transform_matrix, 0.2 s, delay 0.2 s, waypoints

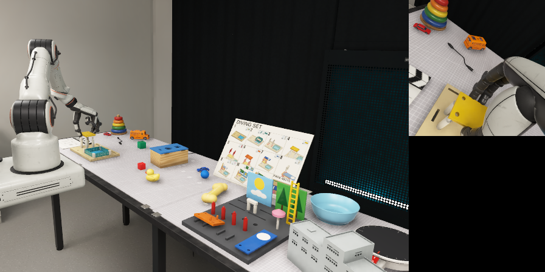R 509 595 113, 4 2 -100, 100 -3 4, 53, tips 21 25 176, 34 99 178, 9 100 178, -14 60 80, -31 59 73. Base. Camera -280 -1204 587, 67 70 -25, 73 -68 3
matrix: 0.034 0.999 0.041 0.509 0.999 -0.035 0.018 0.595 0.019 0.041 -0.999 0.113; gripper: 0.053; thumb: 0.021 0.025 0.176; index: 0.034 0.099 0.178; middle: 0.009 0.100 0.178; ring: -0.014 0.060 0.080; little: -0.031 0.059 0.073
base: 0.000 0.000 0.000

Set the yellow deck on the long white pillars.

matrix: 0.033 0.999 0.039 0.508 0.999 -0.034 0.016 0.596 0.017 0.039 -0.999 0.110; gripper: 0.039; thumb: 0.022 0.041 0.174; index: 0.033 0.090 0.176; middle: 0.009 0.093 0.176; ring: -0.015 0.061 0.079; little: -0.030 0.058 0.073
base: 0.000 0.000 -0.001
